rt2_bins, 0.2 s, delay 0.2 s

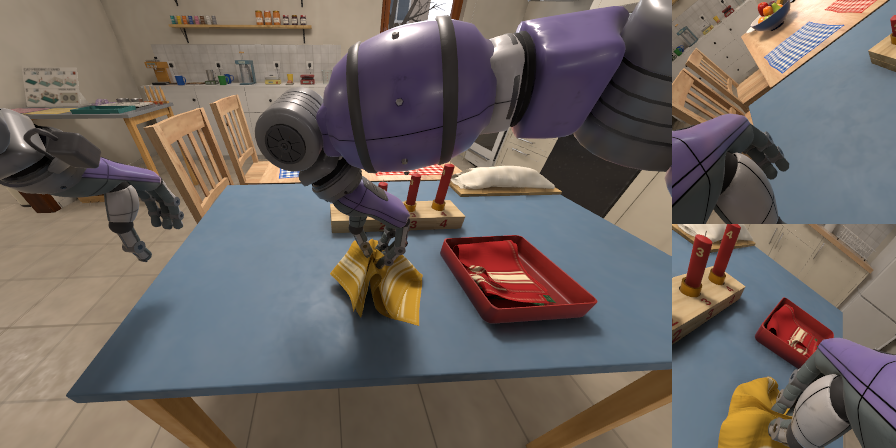R 518 -81 84, 1 -1 -100, 1 -100 1, 1, tips 16 39 123, 21 55 125, 4 55 124, -13 50 122. L 524 248 123, 0 0 -100, -100 2 0, 60, tips 15 -10 124, 21 -84 126, 4 -84 125, -13 -85 121. Base. Camera 235 -4 337, 82 -4 -57, -5 -100 0

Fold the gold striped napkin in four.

0 128 126 143 128 128 143 255 128 128 128 128 128 128 128 128 128 128 128 128 128 128 128 128 128 128 98 128 128 128 128 128 128 128 128 128 128 128 128 128 128 128
